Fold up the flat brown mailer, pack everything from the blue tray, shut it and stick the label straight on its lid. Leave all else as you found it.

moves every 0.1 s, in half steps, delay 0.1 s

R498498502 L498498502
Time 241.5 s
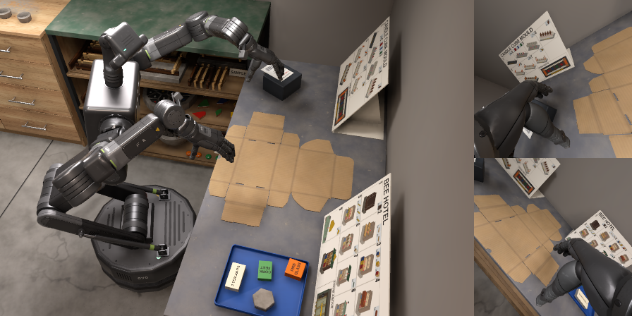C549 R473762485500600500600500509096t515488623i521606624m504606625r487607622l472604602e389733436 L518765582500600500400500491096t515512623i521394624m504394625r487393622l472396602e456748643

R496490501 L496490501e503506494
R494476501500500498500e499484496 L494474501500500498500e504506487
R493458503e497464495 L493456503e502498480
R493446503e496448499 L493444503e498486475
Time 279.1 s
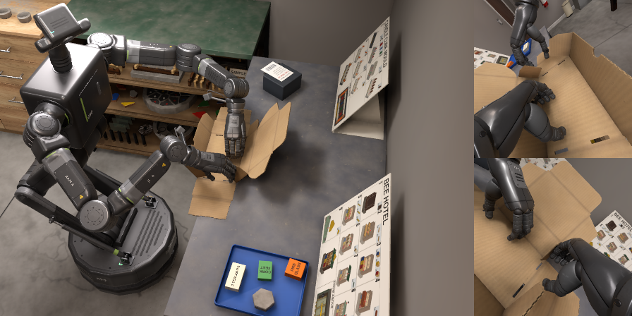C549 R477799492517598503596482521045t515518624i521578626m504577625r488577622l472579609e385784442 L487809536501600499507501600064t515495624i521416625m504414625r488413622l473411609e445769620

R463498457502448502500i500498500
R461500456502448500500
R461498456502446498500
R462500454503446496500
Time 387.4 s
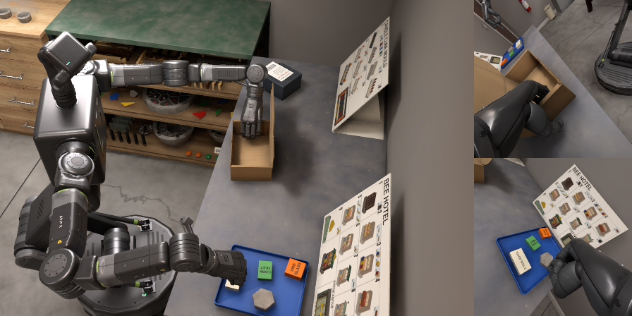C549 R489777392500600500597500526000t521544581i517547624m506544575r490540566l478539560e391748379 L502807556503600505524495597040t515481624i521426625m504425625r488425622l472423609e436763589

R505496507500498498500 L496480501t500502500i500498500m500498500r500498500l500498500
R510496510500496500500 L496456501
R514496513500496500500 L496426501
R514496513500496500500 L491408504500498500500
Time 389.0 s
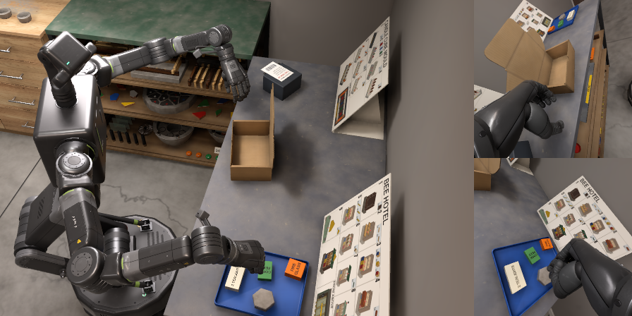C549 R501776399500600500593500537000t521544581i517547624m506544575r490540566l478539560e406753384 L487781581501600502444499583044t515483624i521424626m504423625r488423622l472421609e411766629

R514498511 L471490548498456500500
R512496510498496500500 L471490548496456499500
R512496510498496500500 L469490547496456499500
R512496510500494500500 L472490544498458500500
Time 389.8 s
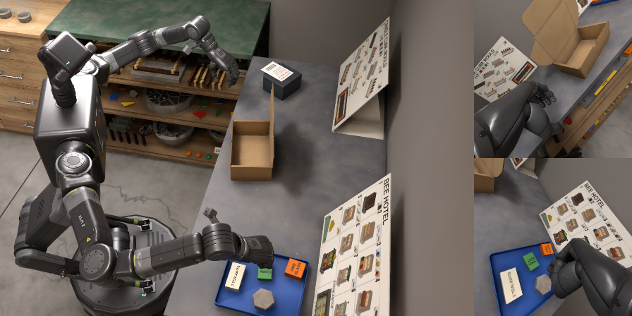C549 R506777402500600500591500542000t521544581i517547624m506544575r490540566l478539560e412754386 L479779594501600500414500550044t515483624i521424626m504423625r488423622l472421609e397765640

R498496502t500500502i500504501
Rt499498517i499518504m500501511
Rt497481538i500533505m499511532
Rt495458541i504546501m499539547l501500500
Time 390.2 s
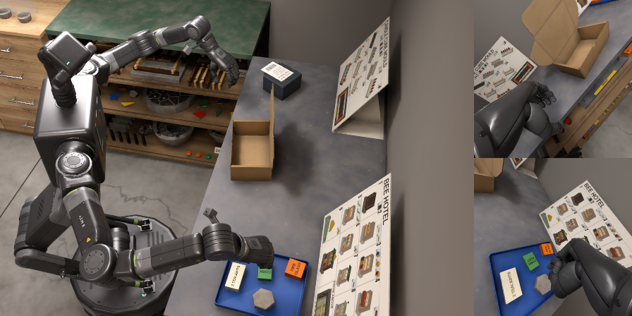C549 R506777402500600500591500542000t521544590i517558627m506543581r490540566l478539560e412754386 L479779594500600500414500551044t515483624i521424626m504423625r488423622l472421609e397765639

Rt495448526i506537498m500559538
Rt497460507m501552519
Rt499481498i504513496m501528503
Rt500493498m501510499
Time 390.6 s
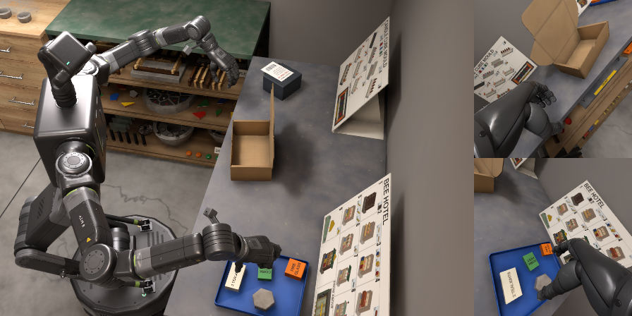C549 R506776402500600500591500542093t515492624i522600626m506601626r490540566l478539560e412754386 L479779594500600500414500551044t515483624i521424626m504423625r488423622l472421609e398765639

hold
hold
Ri500501500
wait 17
B500501498
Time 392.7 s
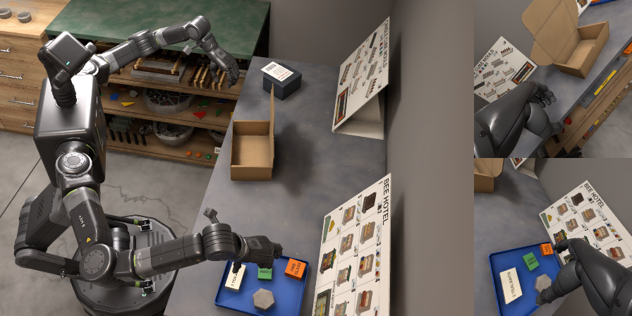C549 R506776402500600500591500542096t516488623i524606624m506606625r490540566l478539560e412754386 L479779594500600500414500551044t515483624i521424626m504423625r488423622l472421609e398765639

B502508487
B505519470
B508530454
B509535447
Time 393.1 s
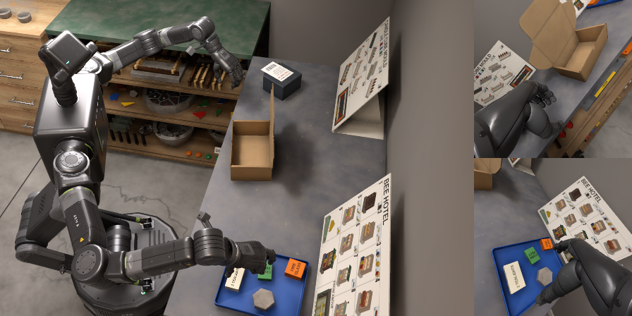C549 R499777398500600501593500536096t516488623i524606624m506606625r490540566l478539560e407754388 L484778591501600501417500556044t515483624i521424626m504423625r488423622l472421609e403765642

B508533450
B506525462
L498496489500500500500 B503513480
hold
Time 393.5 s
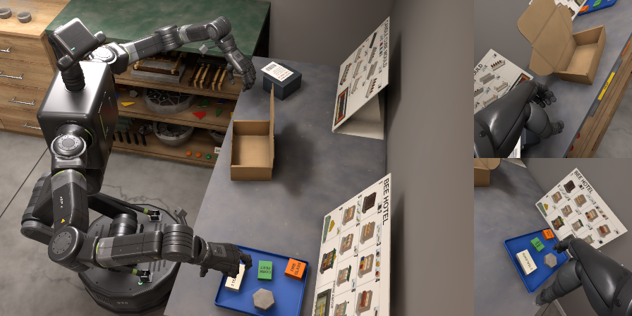C549 R484776396500600500597500524096t516488623i524606624m506606625r490540566l478539560e390754396 L495779589500600500425501566044t515483624i521424626m504423625r488423622l472421609e422765648

hold
hold
hold
hold
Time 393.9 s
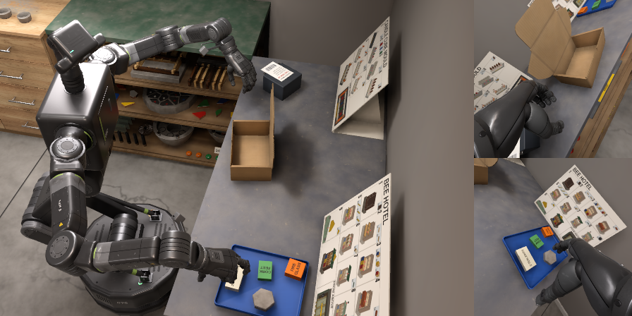C549 R484777393500600500597500524096t516488623i524606624m506606625r490540566l478539560e389754397 L494778587500600500425500566044t515483624i521424626m504423625r488423622l472421609e423765648

hold
hold
hold
hold
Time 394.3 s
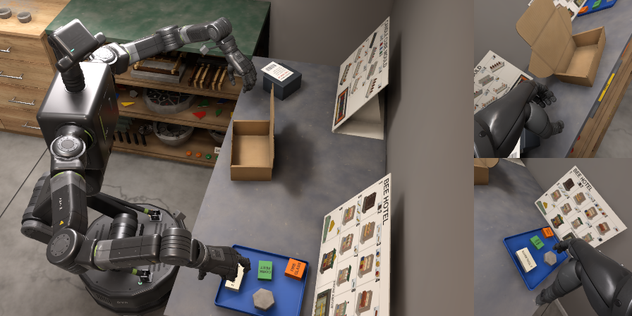C549 R484776394500600500597500524096t516488623i524606624m506606625r490540566l478539560e389754397 L495779588500600500425500566044t515483624i521424626m504423625r488423622l472421609e423766648

hold
hold
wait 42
R533518498498502500500t499507501i500493501m500497500
R569542492496506499500t499509501i500491501m500492500
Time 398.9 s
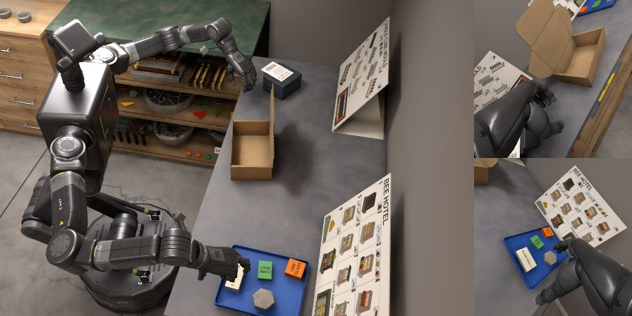C549 R484777394500600500597500523096t516488623i524606624m506606625r490540566l478539560e391754397 L494779587500600500425500566044t515483624i521424626m504423625r488423622l472421609e423766648

R589556492494506499500t500508501i500492501m500488500
R587554490494506499500t500506500i500494500m500489500
R587554490494506499500t500505500i500494500m500495500
R579548490494506497500i500498500
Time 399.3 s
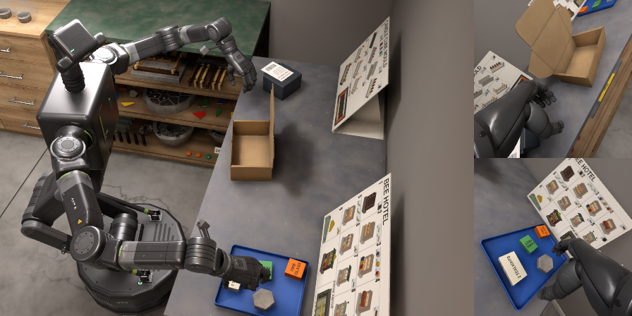C549 R503788391500600497598500519081t515498624i524595625m506594625r490540566l478539560e409758405 L495779587500600500425500566044t515483624i521424626m504423625r488423622l472421609e423766648

R548528495t500513501i500493501m500494500r500500498l501500498
R516508499t500501500i500499500m500498500r500500499l501500500
hold
R498496502498500500500r500500501l500500501
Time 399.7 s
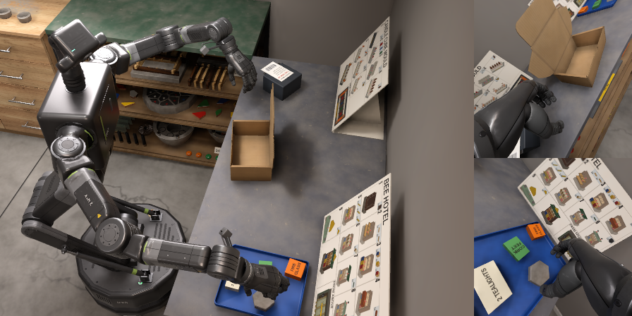C549 R511794390501600495598500517069t515506625i524590626m506590625r490540565l479539559e415759409 L495779587500600500425500566044t515483624i521424626m504423625r488423622l472421609e423765648

R498498502
R499502504t500501500i500499500m500499500
R500522502t500506500i500497500m500497500r500500499l500500499
R498542500500498500500t500502500i500498500m500499500r499500500l500501500
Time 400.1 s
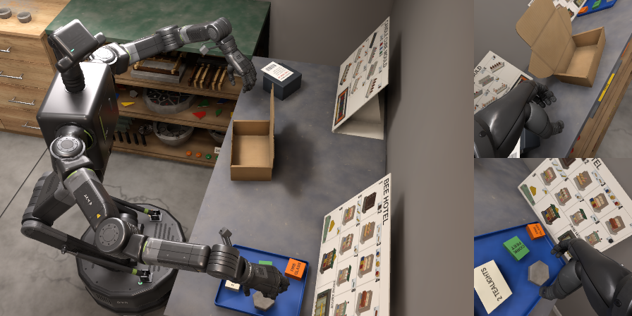C549 R511794390501600495598500517074t515502624i524591625m506591625r490540566l479539560e415759410 L494779587500600500425500566044t515483624i521424626m504423625r488423622l472421609e423766648

R498554500500496500500l501500500
R498552502r500500501l500500501
R498540502
R498522502
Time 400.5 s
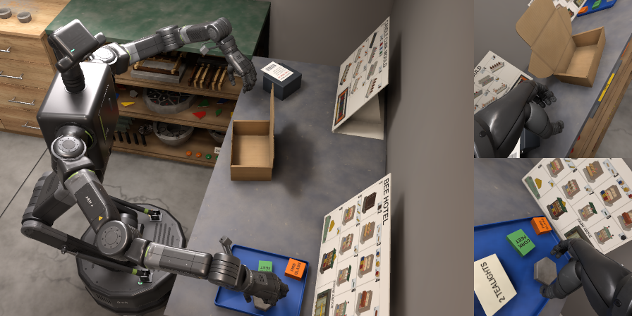C549 R511805390501600495598500519070t515505624i524589625m506590625r490540566l479539560e415763410 L494779587500600500425500566044t515483624i521424626m504423625r488423622l472421609e423766648

hold
hold
Rt500503500i500496500m500497500
Rt500505500i500494500m500495500
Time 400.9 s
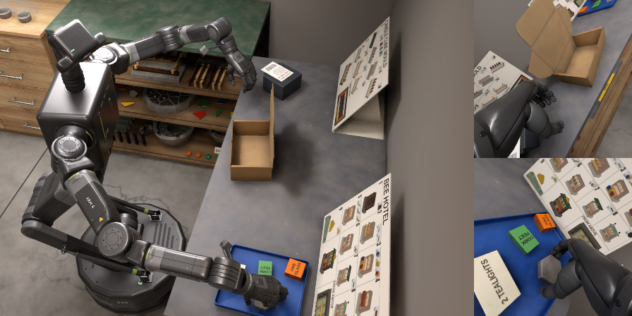C549 R511808390501600495598500519070t515504624i524589625m506590625r490540566l478539560e415765410 L494779587500600500425500566044t515483624i521424626m504423625r488423622l472421609e423766648

Rt500505500m500495500
Rt500505500i500495500m500495500
Rt500505500i500495500m500495500
Rt500505500i500495500m500495500
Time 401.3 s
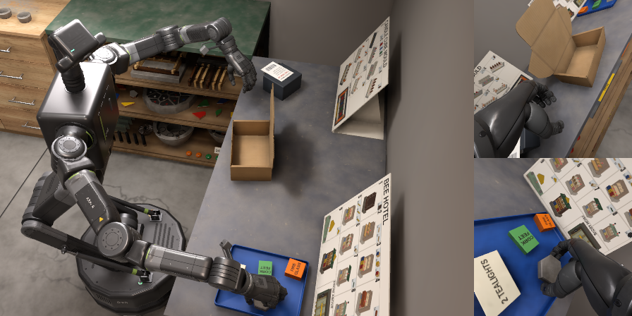C549 R511808390501600495598500519058t515510624i524582625m506584625r490540566l478539560e415765410 L494779587500600500425500566044t515483624i521424626m504423625r488423622l472421609e423766648

Rt500504500i500495500m500495500
Rt500499500i500500501m500495500
Rt500501500m500499500
Rt500506500i500498500m500499500r500500499l500500499
Rt501511499i500495499m500497499r500500497l501500497
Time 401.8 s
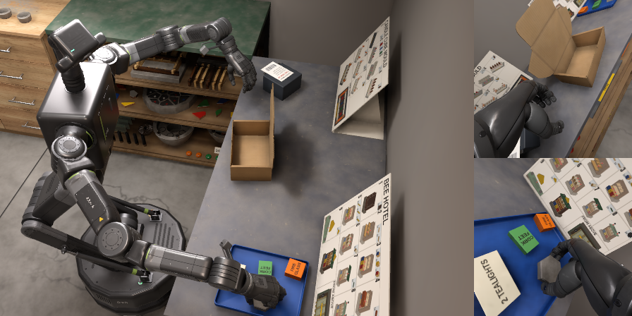C549 R511808390501600495598500519054t515511624i524580626m506580626r490540566l478539560e415765410 L494779587500600500425500566044t515483624i521424626m504423625r488423622l472421609e423766648

Rt501513499i499494499m500495499
Rr500500497
R498486502t501512499i499493499m500493499r500500497l501500497
R498472502r500500497
R498448502m500494499r500500497e503474496
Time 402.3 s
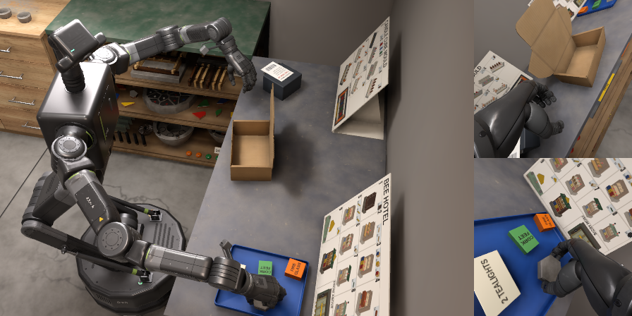C549 R511807390501600495598500519051t515513624i523580626m506579625r490540563l479539557e415764410 L495779587500600500425500566044t515483624i521424626m504423625r488423622l472421609e423766648

R498436502t500513499r500500497l500500498
R498452502
Rr500501497l500500498
hold
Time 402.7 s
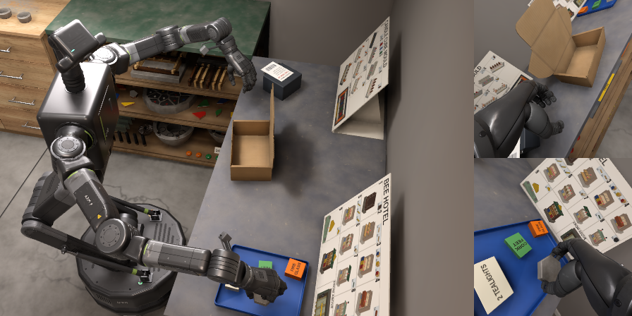C549 R511798390501600495598500519051t515513625i523579625m506579625r491540559l479539554e415760410 L494779587500600500425500566044t515483624i521424626m504423625r488423622l472421609e423766648

hold
Rr499501499l500501499
R496494509
R493486548500500498500
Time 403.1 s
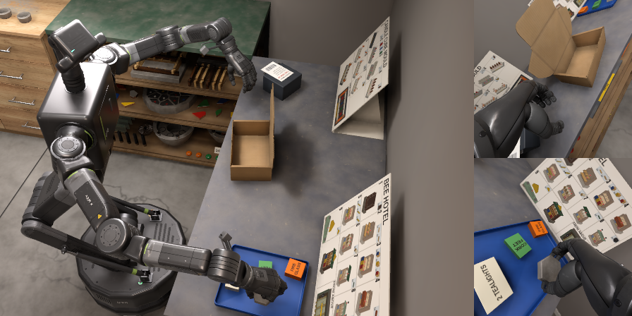C549 R511798390501600495598500519051t515513625i523579625m506579625r490541557l479539552e415760410 L495779587500600500425500566044t515483624i521424626m504423625r488423622l472421609e423766648

R488480589r500501499l500501499
R483478613500500498500
R483478615501500496500
R485478617e485496491
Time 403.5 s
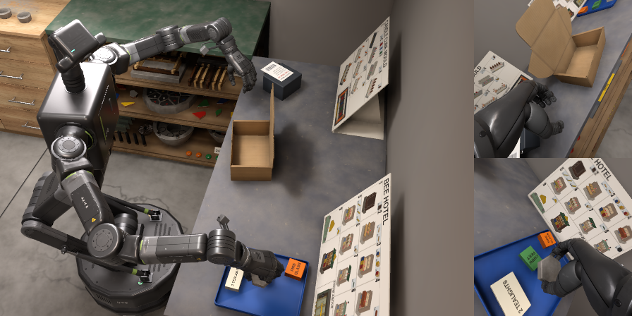C549 R510795405502600495598499519051t515513625i523579625m506579625r490542556l478541551e409761406 L494779587500600500425500566044t515483624i521424626m504423625r488423622l472421609e423766648

R485478615
R485478615502500498500
R483478615
R483478615500500498500
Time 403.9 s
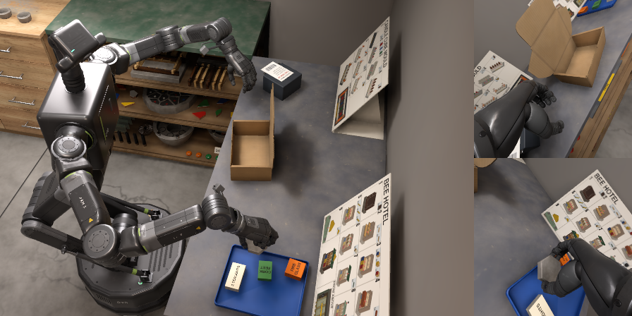C549 R507791428504600495598497519051t515513625i523579625m506579625r490542556l478541551e408761405 L495779588500600500425500566044t515483624i521424626m504423625r488423622l472421609e423766648

R485476615501498496500
R484478611
R483478613502500498500e540494528
R485478615
